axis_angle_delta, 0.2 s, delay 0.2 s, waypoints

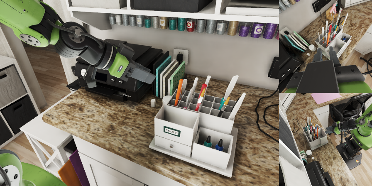R 434 -90 286, 61 -52 -60, -66 -75 -2, 27. Camera 9 -318 553, 71 43 -56, 48 -87 -6

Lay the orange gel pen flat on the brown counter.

position: 0.7 -1.6 -1.2; rotation: -0.29 -0.83 -0.48 17.8
